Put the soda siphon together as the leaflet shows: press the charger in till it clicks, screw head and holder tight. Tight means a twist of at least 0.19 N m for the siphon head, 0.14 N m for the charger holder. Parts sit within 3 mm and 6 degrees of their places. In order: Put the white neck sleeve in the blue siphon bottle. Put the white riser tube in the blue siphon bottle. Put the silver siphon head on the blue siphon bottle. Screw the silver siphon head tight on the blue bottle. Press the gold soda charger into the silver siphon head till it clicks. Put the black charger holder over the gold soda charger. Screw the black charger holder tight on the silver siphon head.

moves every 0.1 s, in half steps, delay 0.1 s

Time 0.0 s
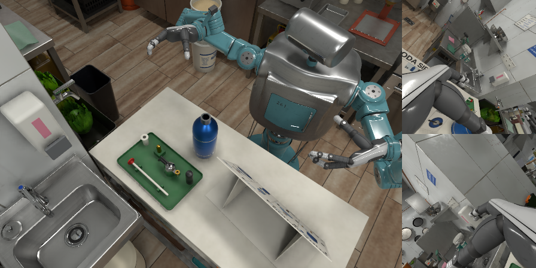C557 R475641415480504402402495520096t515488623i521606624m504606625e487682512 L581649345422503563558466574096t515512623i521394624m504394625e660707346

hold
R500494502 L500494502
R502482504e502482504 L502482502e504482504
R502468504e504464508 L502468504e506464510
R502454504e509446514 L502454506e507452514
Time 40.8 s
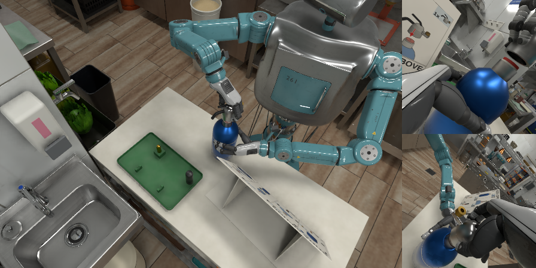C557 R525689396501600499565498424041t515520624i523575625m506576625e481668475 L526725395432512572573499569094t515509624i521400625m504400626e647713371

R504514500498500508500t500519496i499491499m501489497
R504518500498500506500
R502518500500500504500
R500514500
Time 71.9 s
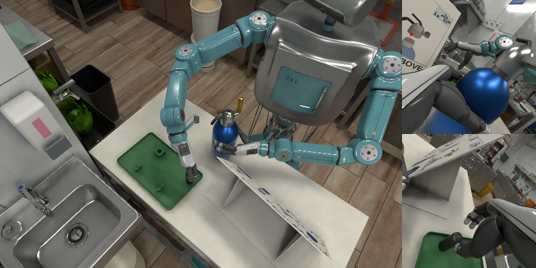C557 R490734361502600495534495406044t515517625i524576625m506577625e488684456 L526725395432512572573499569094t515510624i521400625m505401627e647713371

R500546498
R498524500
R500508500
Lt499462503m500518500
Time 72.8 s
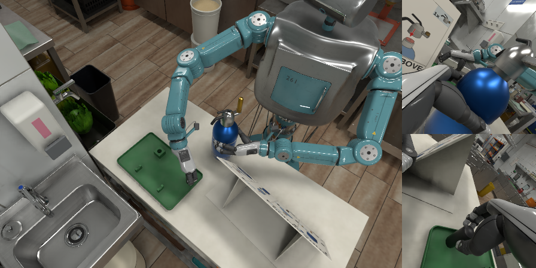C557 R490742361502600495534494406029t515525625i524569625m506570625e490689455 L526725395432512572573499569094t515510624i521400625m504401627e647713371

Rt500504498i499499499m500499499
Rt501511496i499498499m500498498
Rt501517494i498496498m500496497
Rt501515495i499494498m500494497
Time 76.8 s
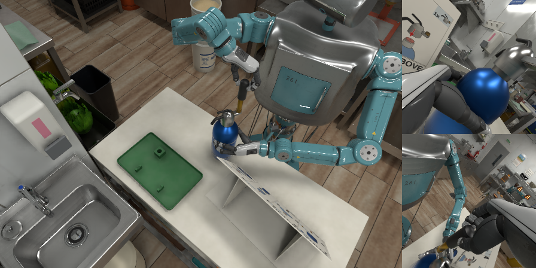C557 R534660401508600498590492458021t515529624i524564626m506566625e485656461 L526725395432512572573499569094t515510624i521400625m504401627e647713371

R500544498
R498558498
R500554500
R500542500
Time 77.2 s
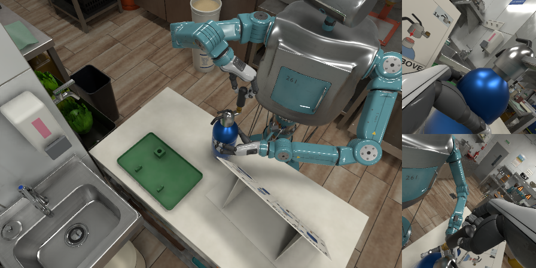C557 R534670401509600498590491458021t515529624i524564626m506566625e484661464 L526725395432512572573499569094t515510624i521400625m504401627e647713371

R500522500
hold
hold
R498502498
R496504498
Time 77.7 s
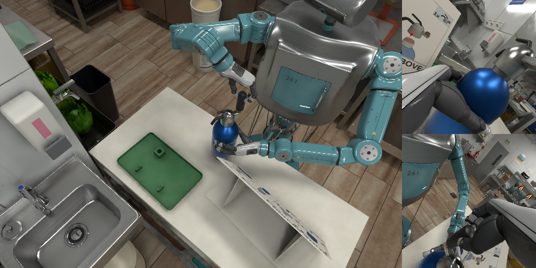C557 R534674401509600498590491458021t515529624i524564626m506566625e483664465 L526725395432512572573499569094t515510624i521400625m504401627e647713371

R498508500
R500508500
R500510500
R500512500
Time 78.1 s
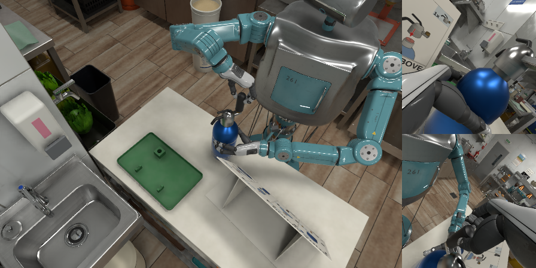C557 R534676401509600498590491458021t515529624i524564626m506566625e483665466 L526725395432512572573499569094t515510624i521400625m504401627e647713371

hold
hold
hold
R500506500500546502500t502514497m500494498
R500506500500590502500t502512497i498493498e487482571
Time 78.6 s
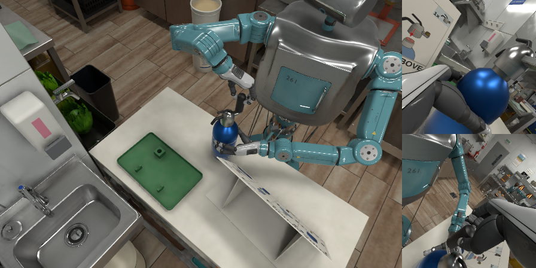C557 R534676401509600498590491458021t515529624i524564626m506566625e483666466 L526725395432512572573499569094t515509624i521400625m504401627e647713371

R500504504500608500500i498494498
R500506502500610498500t501511497
R502506500500612498500i499494498m500495498
R502504500500612500500
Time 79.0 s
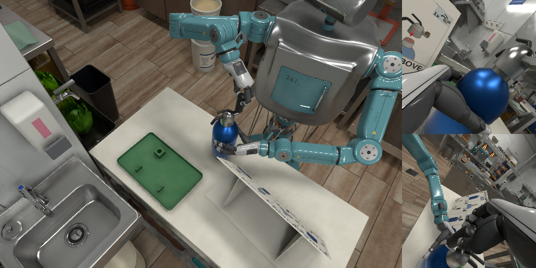C557 R534676401505600493541492409021t515529624i523565625m506566625e481661478 L526725395432512572572499569094t515509624i521400625m504401627e647713372

R502504498500612500500t501510497e515448437
R502504498498612500500
R502504498500612502500m500495499e548408410
R502504498500610502500t502510498e569378425
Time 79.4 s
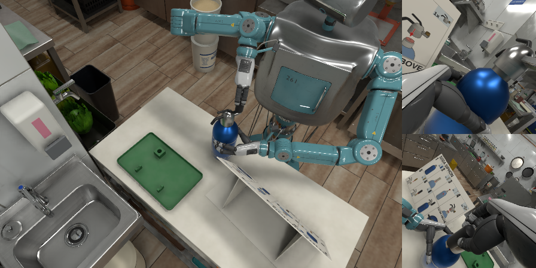C557 R535677401499600492461492408021t515529624i524564625m506566625e485650466 L526725395432512572573499569094t515509624i521400625m504401627e647713371

R500504498500612502500e587370440
R498502498500606502500t502508499i499496499m500496499e594384454
R498500498500568502500t501503500i500499500m500499500e569424477
R498500500500518502500t500500499i500501500m500501500e530460505
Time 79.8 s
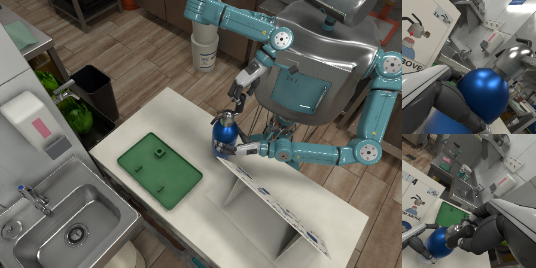C557 R535677401493600495407492463021t514528624i524564625m506566625e501625453 L526725395432512572573499569094t515509624i521400625m504401627e647713371

R496500502500460500500t500499500i500501500m500501500e492474552
R496500502500416500500t500498500i500502500m500502500e454504586
R498500504500394500500t499498500i500503500m500503500
R496500504498390500500t499498500i500503500
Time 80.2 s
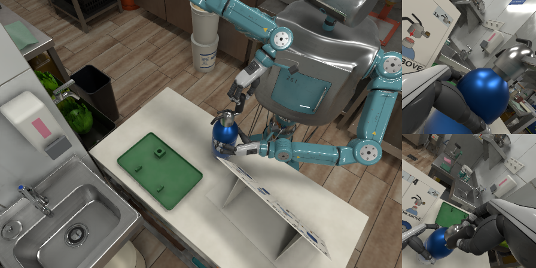C557 R535677401494600494417492445026t515526625i524566625m506567625e501620461 L526725395432512572572499569094t515509624i521400625m504401627e647713372

R496500502498388500500i500503500
R498500500498390500500
R496498500500394500500
R496498498500400498500t501499500i500501500m500501500
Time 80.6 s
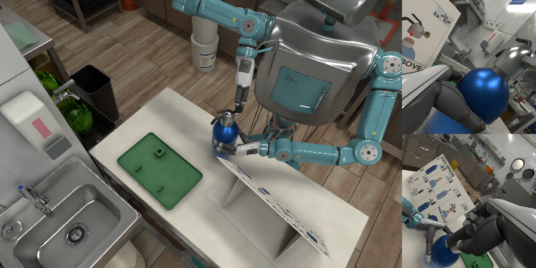C557 R535677401500600492482492402030t514524625i524570625m506570625e486638480 L526725395432512572572499569094t515510624i521400625m504401627e647713371

R496498498498404498500
R496498498498404498500e489542486
R496500496500402498500
R496502496500396500500
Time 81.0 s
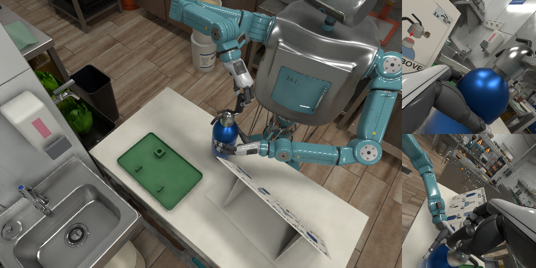C557 R534676402506600494551492415032t515523625i524570625m506571625e482649484 L526725395432512572572499569094t515509624i521400625m504401627e647713371

R498500496498392500500
R500500496500390500500
R500502496500390500500
R500502498500390500500e537496390
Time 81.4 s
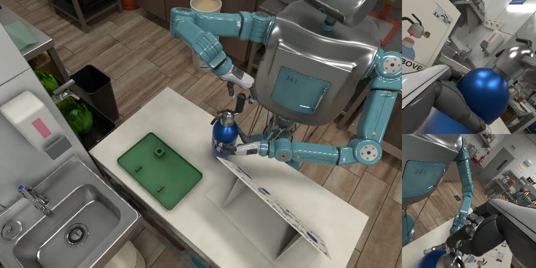C557 R534676401509600499597491475032t515523625i524571625m506571625e484653467 L526725395432512572572499569094t515510624i521400625m504401627e647713371

R500500498500398502500t500505500i500495500m500495500
R500500498500416502500
R500502498502432502500t500505500i500495500m500495500e537492440
R500502498500440504500t500504499i500499499m500499499e538458460
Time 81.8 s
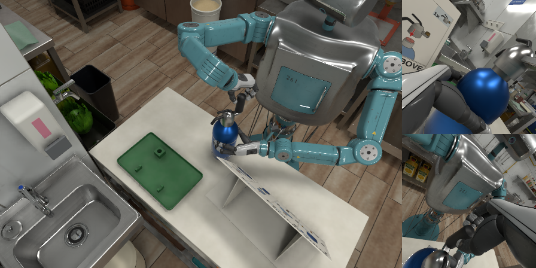C557 R534676401509600505588490546026t515526625i524567625m506568625e492654447 L526725395432512572573499569094t515509624i521400625m504401627e647713372

R500502500500460504500t500507498i499497499m500498499e525454483
R500502500500490502500t501510497i499495498m500496498
R496502502500538502500i499495499
R496502504500582502500t500509498e455502572
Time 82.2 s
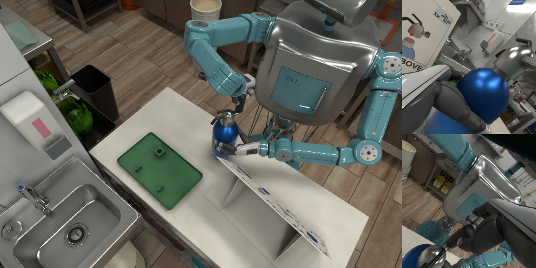C557 R534677401506600508572491569023t515529624i524567625m506566625e497647442 L526725395432512572572499569094t515510624i521400625m504401627e647713372

R498500504500604500500
R498500502500610500500t502509498e453496610
R498502502500612500500
R500500504498612500500
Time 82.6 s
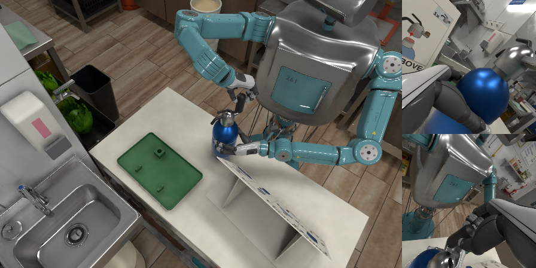C557 R534677401508600503599492508022t514529624i524566625m506566625e487647460 L526725395432512572572499569094t515510624i521400625m504401627e647713372

R500502502498612498500e483496607
R500502502498610498500
R502500502498604498500e503480574
R502500500498598498500
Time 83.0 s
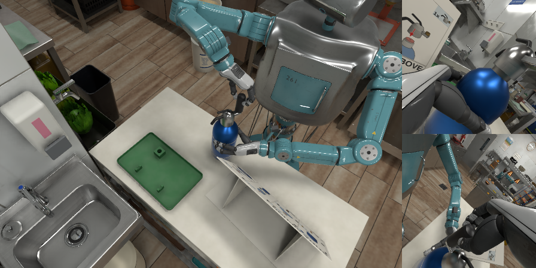C557 R534677401507600496574492433022t514529624i524566625m506566625e483646481 L526725395432512572573499569094t515509624i521400625m504401627e647713371

R502500500498594498500
R502500500498592500500
R504500500500592500500e525438481
R504502498500596500500
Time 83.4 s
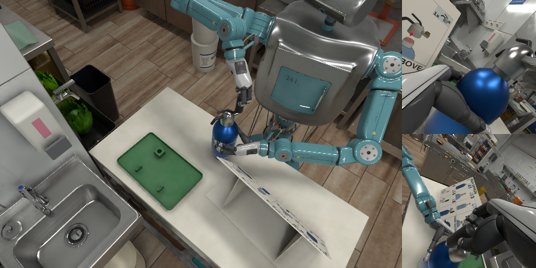C557 R534677401503600492513492401022t515529624i524566625m506566625e486639487 L526725395432512572573499569094t515509624i521400625m504401627e647713371

R502500498500602500500
R502500496498608500500e572404419
R502502496498610500500
R502502496500610500500e596426408
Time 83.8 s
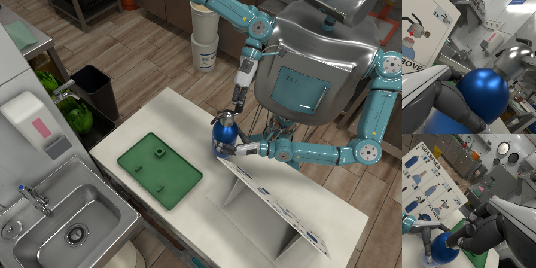C557 R534677401496600492443491418022t515529624i524566625m506566625e497621475 L525725395432512572573499569094t515509624i521400625m504401627e647713371

R500500496500602500500
R500500498500566500500
R500502500500526500500
hold
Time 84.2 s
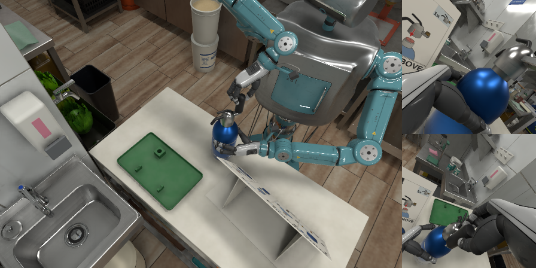C557 R535677401492600495405491472022t515529624i524566625m506566625e513610459 L526725395432512572573499569094t515509624i521400625m504401627e647713371

hold
R500502498502538498500
R500502496502578498500
R502502496500594500500e557496439
